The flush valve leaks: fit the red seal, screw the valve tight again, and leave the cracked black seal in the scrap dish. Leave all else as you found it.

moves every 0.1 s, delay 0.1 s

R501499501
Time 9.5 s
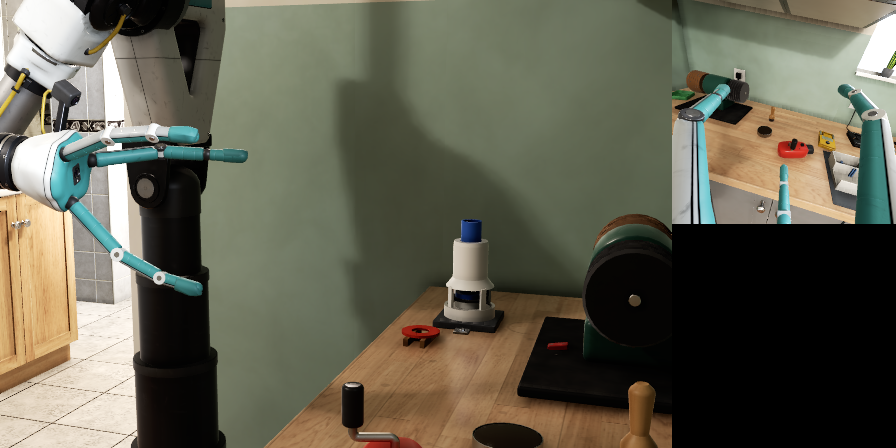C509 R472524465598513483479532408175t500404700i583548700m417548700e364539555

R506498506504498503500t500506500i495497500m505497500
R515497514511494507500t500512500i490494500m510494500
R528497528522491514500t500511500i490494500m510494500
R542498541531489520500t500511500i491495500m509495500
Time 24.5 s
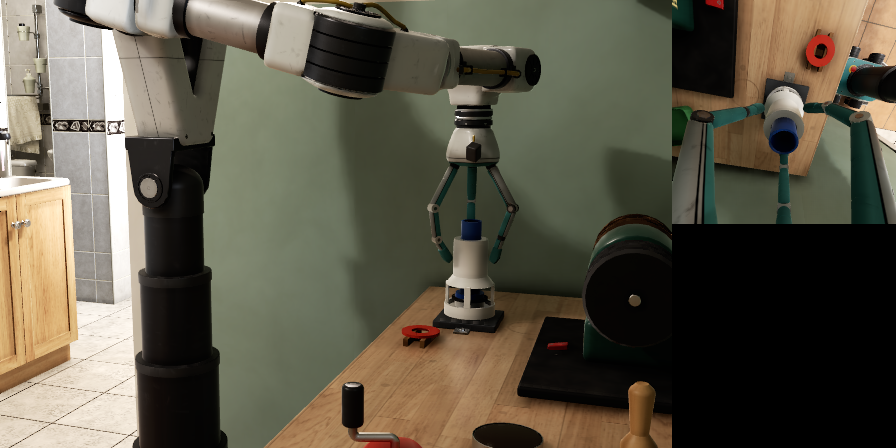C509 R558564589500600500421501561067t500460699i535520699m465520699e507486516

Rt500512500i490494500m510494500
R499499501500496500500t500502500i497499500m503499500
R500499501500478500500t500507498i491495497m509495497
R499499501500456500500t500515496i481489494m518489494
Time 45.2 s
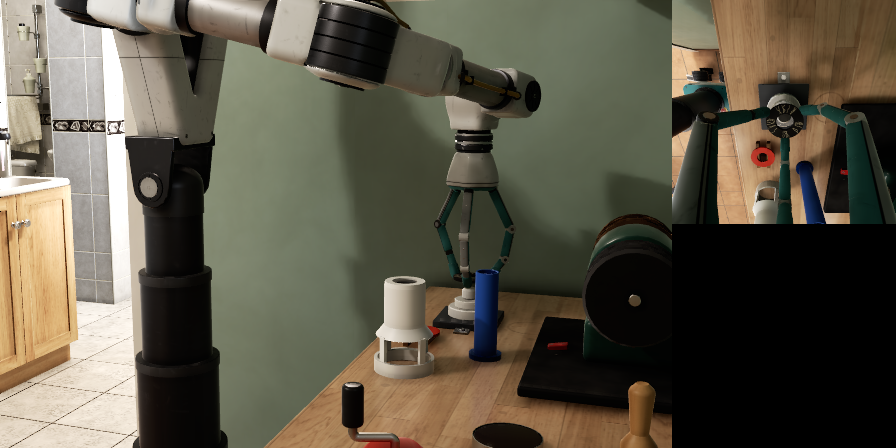C509 R558573589500600500566500425050t500470698i528516699m473517699e508484516

hold
hold
R500500502
hold
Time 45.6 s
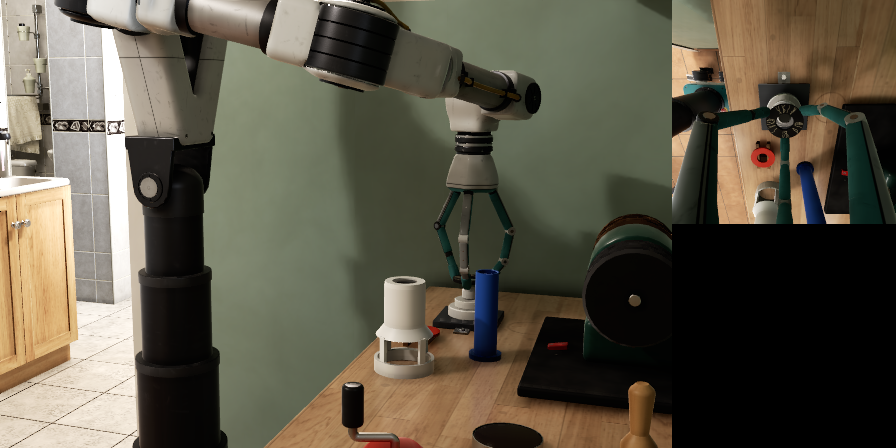C509 R558574589500600500566500425050t500470698i528516699m473517699e508484517

R505498504500501498500i454475479m544471479
R515496507501503495500
R530494512501507490500
R546492519502510485500
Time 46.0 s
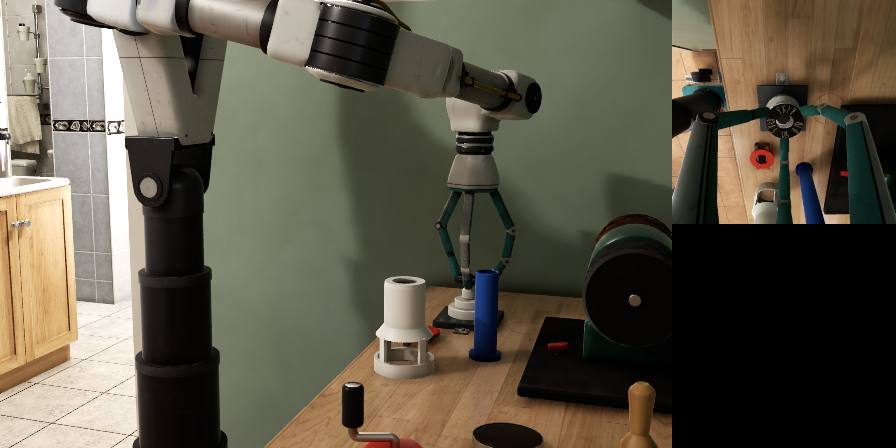C509 R560574590502600500565499424050t500470698i527517699m472517699e509484518

R559491524503513481500
R567490526503514479500
R572492524503514477500
R574495519503514477500
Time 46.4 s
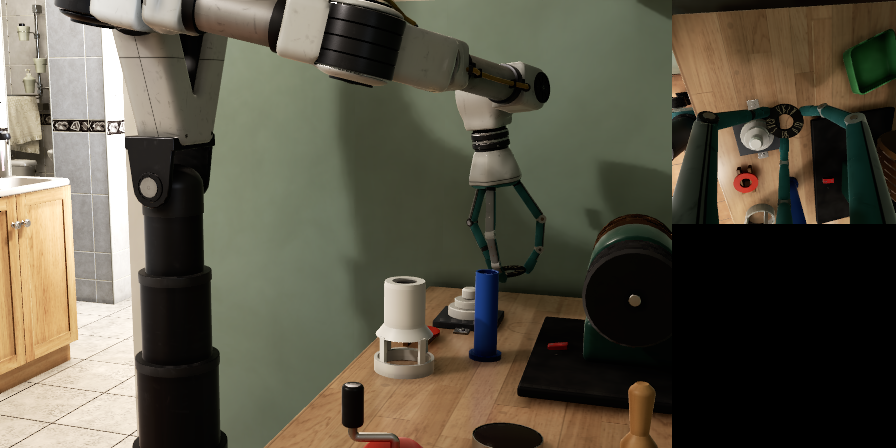C509 R583571598524597502551489415050t500470698i527517699m472517699e512483527

R576500511503514477500
R576504502503514478500
R576509494503514479500
R574513487503513480500
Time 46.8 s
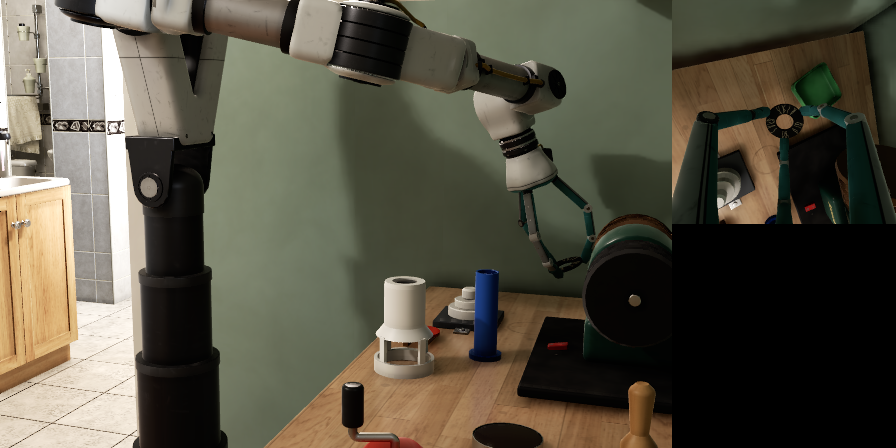C509 R605571600543590500536483408050t500470698i527517699m472517699e514484538

R566513485503511482500
R553512486502509485500
R537508490501506489500
hold
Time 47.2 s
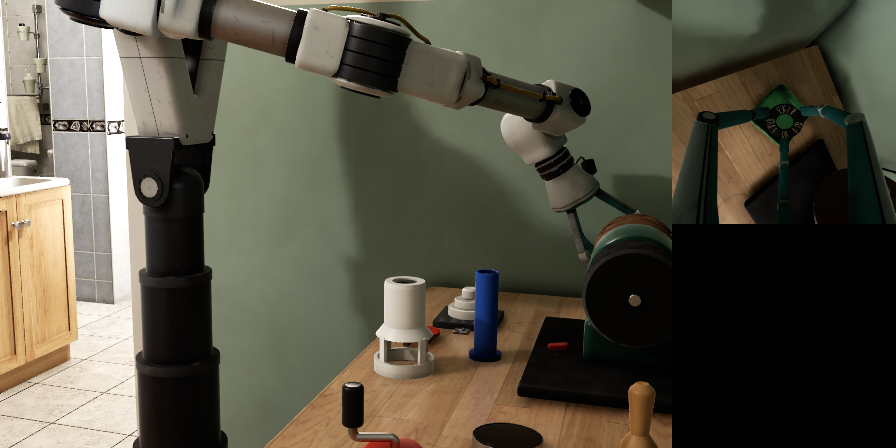C509 R628575595559581497520481404050t500470698i527517699m472517699e514488550

hold
R502500499t500532490m545473479
hold
hold
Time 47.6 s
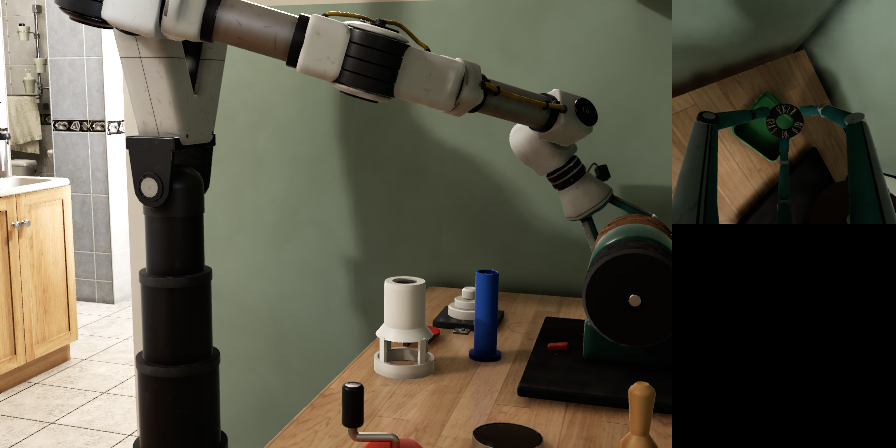C509 R630575595561579496519480404050t500470698i527516699m472517699e514488552

hold
R497508500
R496517500
R496524500
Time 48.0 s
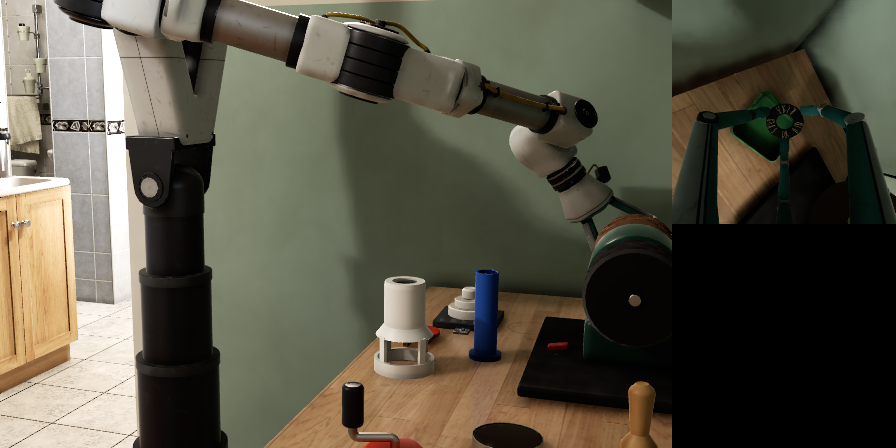C509 R630578594561579496519480404050t500470698i527516699m472517699e514489552

R497524500
R498517501
hold
hold
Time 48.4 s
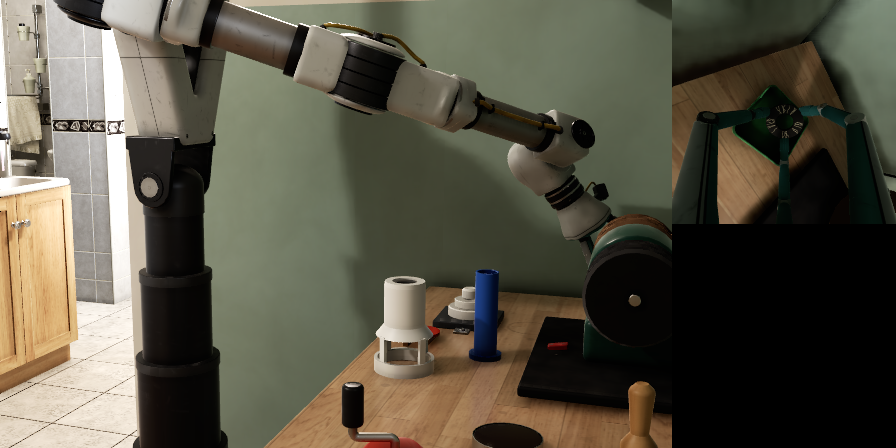C509 R630584594561579496519480404050t500470698i527516699m472517699e513493556

hold
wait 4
R498498500i454475479m546473478
hold
hold
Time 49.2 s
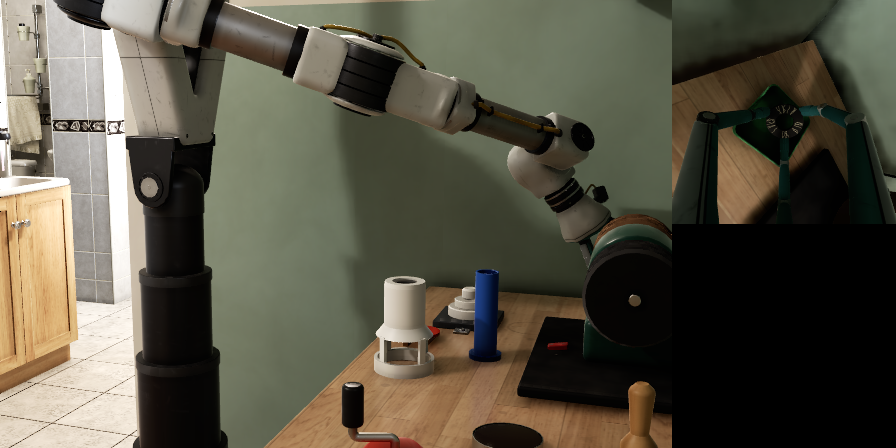C509 R630584594561579496519480404050t500470698i527517699m473517699e513493556

hold
hold
Rt500516496i475487492m524485492
R498498501499501500500t500499500i500500501m500500501
Ri501500500m499500500
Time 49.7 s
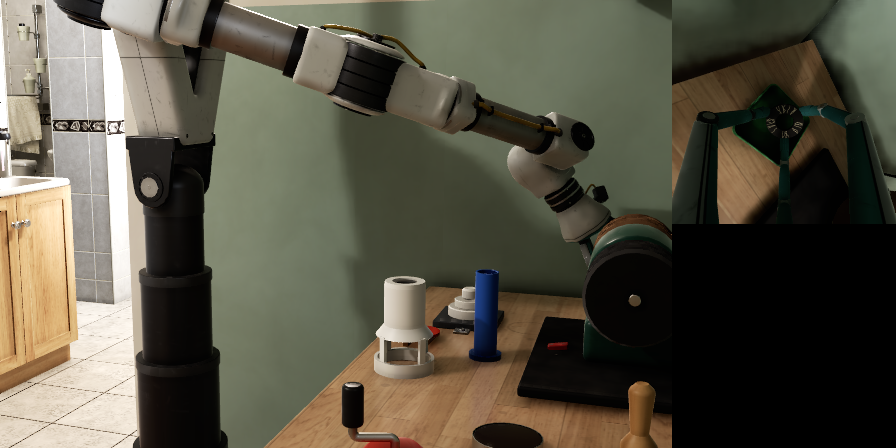C509 R630584594561579496519480404052t500469698i528517699m471517699e513493556

Rt500499500i501501500m499501500
Rt500499500i501501499
R499497501t500498500i501501500m499501500
R498488501500499500500t500497500i502501500m498501500
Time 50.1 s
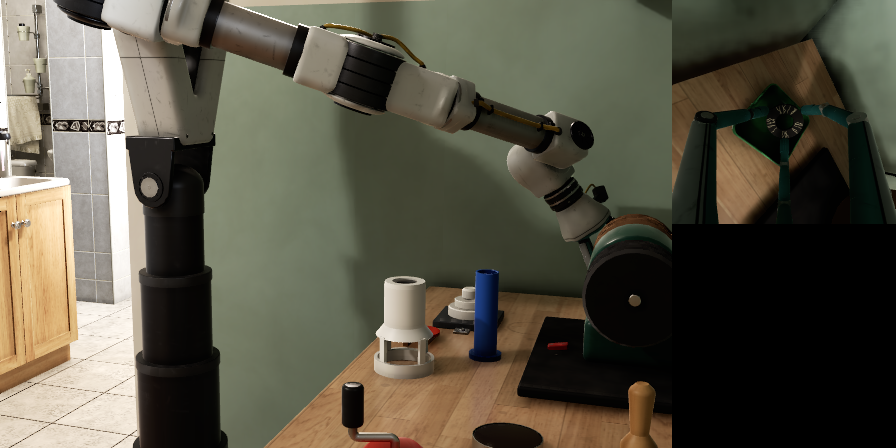C509 R630584594561579495518479404057t500466698i531519699m469519700e513493557

R496476502
R484464504500497503500t500498501i502501500
R468458506499495506500t500498501m499500500
R448464511499493510500t500498501i501500500m499500500
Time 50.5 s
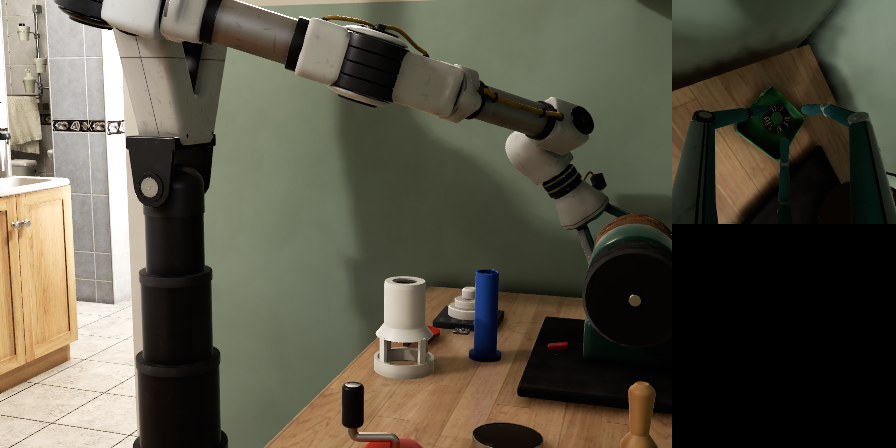C509 R624574596559581496522480405062t500463699i532520699m468519700e514488548

R433474513498491513500m499500500
R424484511498490516500t500499500
R421488506498490517500t500499500e493490457
R420491496498490517500e491494457
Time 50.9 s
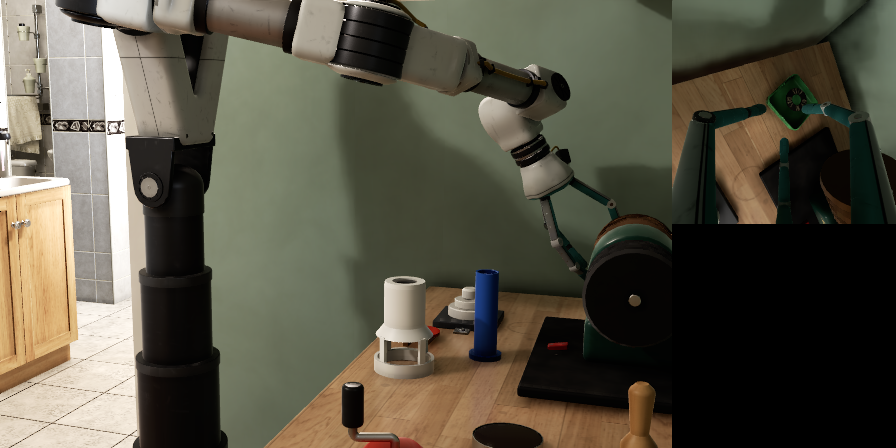C509 R604569598548588500533482407063t500462699i533519699m467519700e514482532

R421492487497490517500
R423494477497490517500
R425495470497490517500
R428497463498490517500
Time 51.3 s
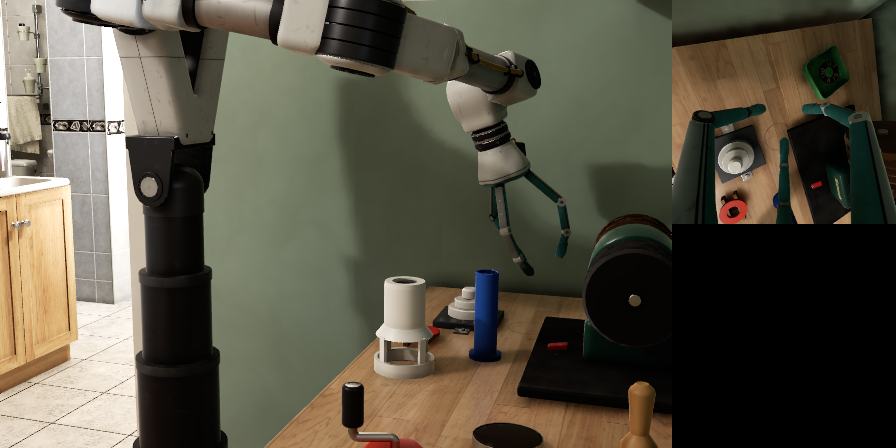C509 R577567591531595501547486413063t500462699i533519699m467519700e510479517

R430497459498490516500
R432497456498491516500
R432498455498491516500
R433500455498491516500
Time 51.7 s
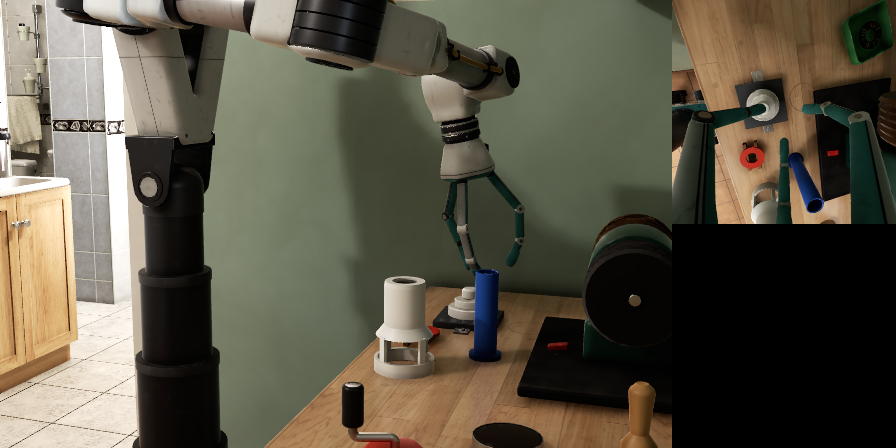C509 R557567578517599501556491417063t500462699i533519699m467519700e502478501

R436506457498491515500
R445521463498493513500
R457537472498494510500
R473543483
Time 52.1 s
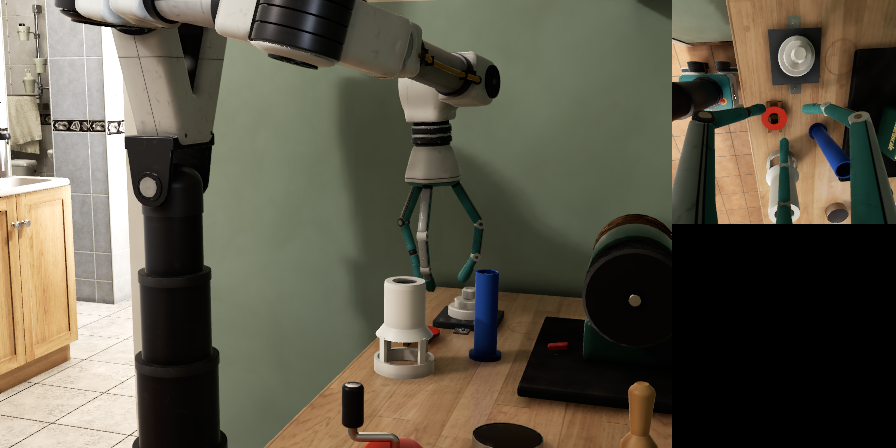C509 R539572565503600500563498423063t500462699i533519699m467519700e494479490

R486540493
R495526498
R498514501500500501500
hold
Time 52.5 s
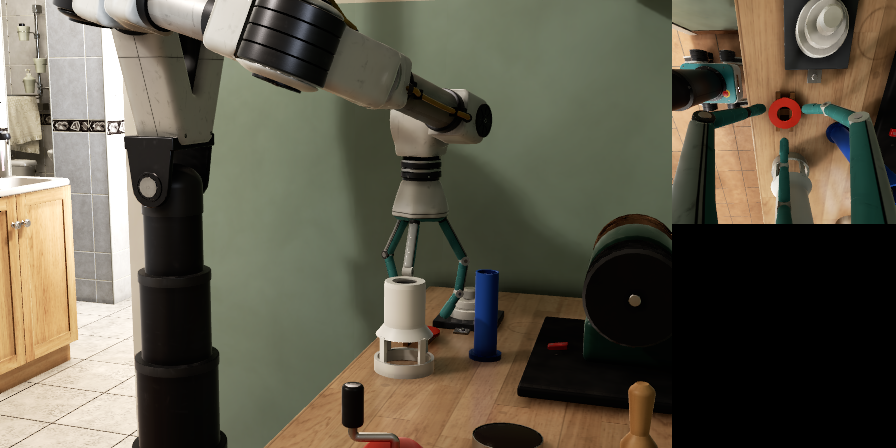C509 R535583563500600500565500424063t500462699i533519699m467519700e492484490

hold
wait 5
R500499502
hold
hold
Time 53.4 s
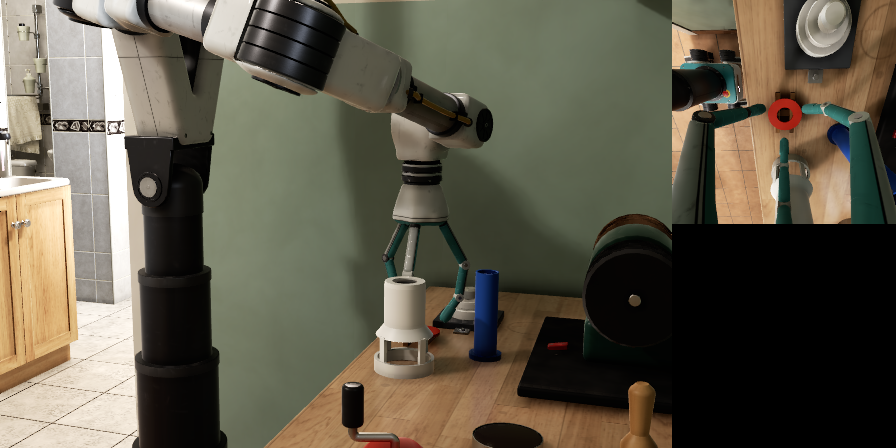C509 R535583563500600500565500424063t500462699i533519699m467519700e492485490

hold
hold
R501505502500501500500t500496500i504502500m496502500
R501511502500502500500
R501514502
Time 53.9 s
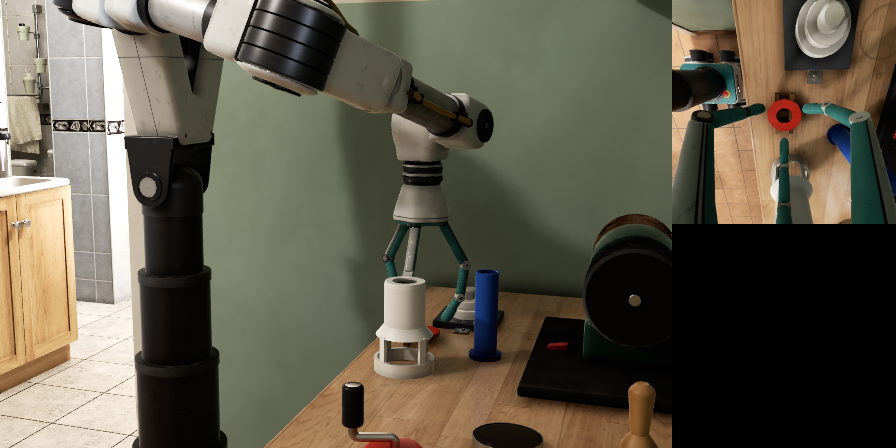C509 R536585564500600500564500423070t500458699i536521699m464521699e492485491

R500513502
R500509501
hold
hold
